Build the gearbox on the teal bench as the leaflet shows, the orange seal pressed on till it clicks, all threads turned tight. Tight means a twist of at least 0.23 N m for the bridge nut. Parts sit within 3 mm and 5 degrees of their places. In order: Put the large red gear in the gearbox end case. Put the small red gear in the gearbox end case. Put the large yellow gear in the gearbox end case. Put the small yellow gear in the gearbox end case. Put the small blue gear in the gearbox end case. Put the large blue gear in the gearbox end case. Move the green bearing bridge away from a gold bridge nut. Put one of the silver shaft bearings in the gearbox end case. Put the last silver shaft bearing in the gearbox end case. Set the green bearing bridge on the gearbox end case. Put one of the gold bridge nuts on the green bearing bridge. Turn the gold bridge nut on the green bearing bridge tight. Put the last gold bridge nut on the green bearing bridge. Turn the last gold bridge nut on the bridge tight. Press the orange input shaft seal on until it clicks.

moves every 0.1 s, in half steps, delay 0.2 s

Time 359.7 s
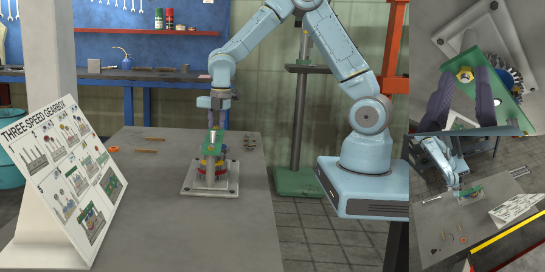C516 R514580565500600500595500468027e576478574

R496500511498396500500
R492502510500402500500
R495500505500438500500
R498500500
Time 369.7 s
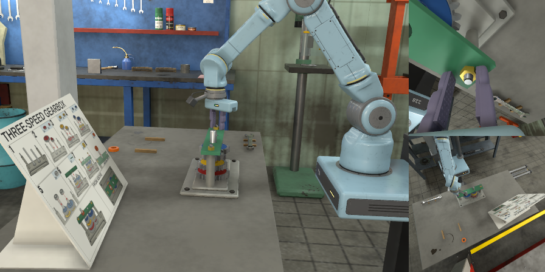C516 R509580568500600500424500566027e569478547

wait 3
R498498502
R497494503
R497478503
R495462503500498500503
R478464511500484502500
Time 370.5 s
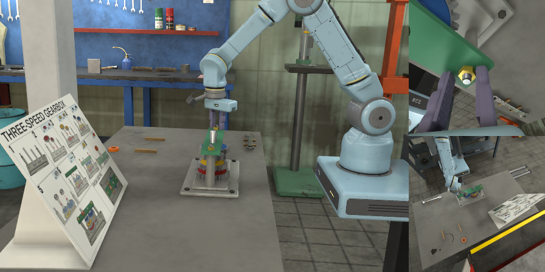C516 R509580568500600500425500566027e569478547

R458474522503466505505
R445488527506442509500
R441494528509424510503e480514537
R439502528512412509500
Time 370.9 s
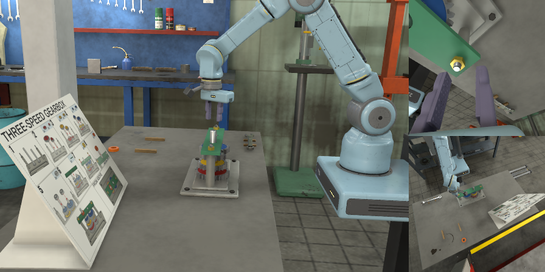C516 R506574570499600501419499559032e570477548

R437506529515406511500
R440510524518404508500
R441510522520406508504
R443514521522406507500
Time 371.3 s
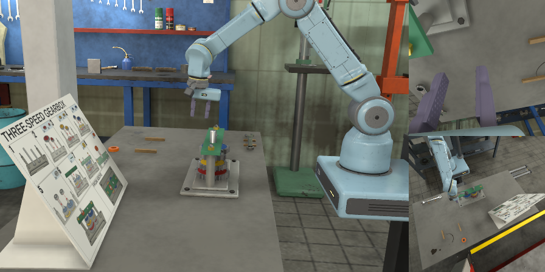C516 R493573577490599505401490504035e565481556

R445514521526406506500
R447514518528406506503
R451516517530408504505
R449516520533408503500
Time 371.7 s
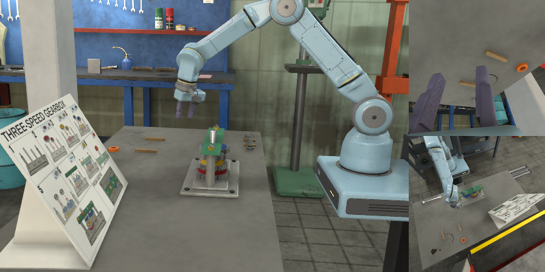C516 R479576582478597511430492429039e560487563

R449516518537410502500
R450518515539410501500
R451518517541412499504
R451516519543414498500
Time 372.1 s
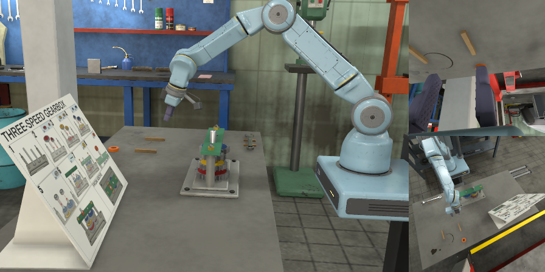C516 R467579586468593516491513401044e555493569

R451516519547414498500
R451516519548416495500
R449516520550416495500
R450516522552418494500
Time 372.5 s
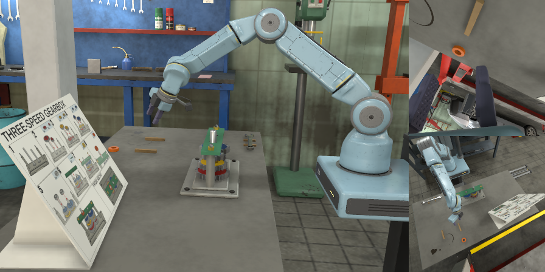C516 R457583590458588521552542425048e550500574

R450516524556420493500
R448518522557424491500
R446518525559422491500
R447520527561424490500
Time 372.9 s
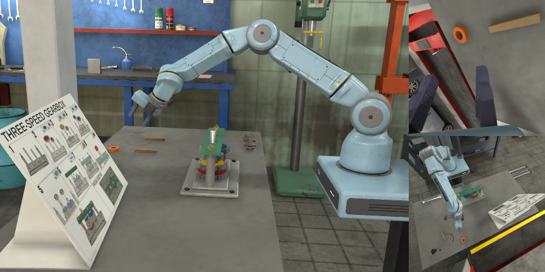C516 R446586595448582525582556489048e545509577

R447520528563428490500
R444524525563432488500
R445528527561438488500
R448534526549450491500
